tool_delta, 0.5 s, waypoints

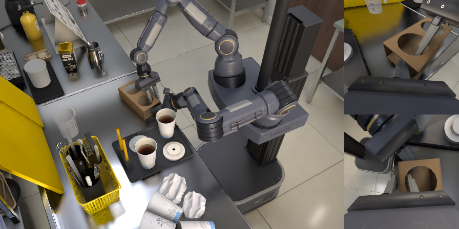R -108 1160 1125, 27 91 -33, -76 0 -65, 30. L -111 1191 1071, -81 57 13, 17 1 99, 0. Base. Camera 2009, -1 75 66, 100 2 0

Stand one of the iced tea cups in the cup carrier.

R501485385486503526500 L508504434504496499500 B500500500
